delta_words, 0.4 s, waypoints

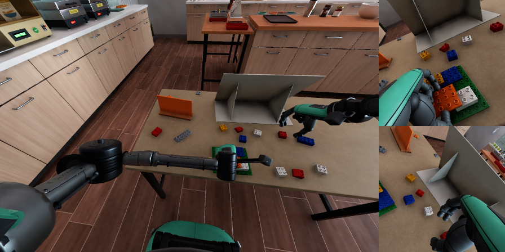R 377 386 317, -1 100 0, -34 -1 94, 42, tips 15 18 124, 24 75 125, 6 75 125, -10 40 66, -22 39 60. L 171 515 244, 29 96 -4, -7 -2 -100, 27, tips 16 -18 107, 17 -75 107, 6 -45 62, -10 -42 56, -22 -41 51. Base. Head 7 40. Camera 1264, -1 75 66, 100 2 0

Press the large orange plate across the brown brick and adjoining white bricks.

R right 0 close 1t500500500i500500500m500500500r500500500l501500499 L right 0 open 2t499502500i500498500m500500500r500500500l500500500
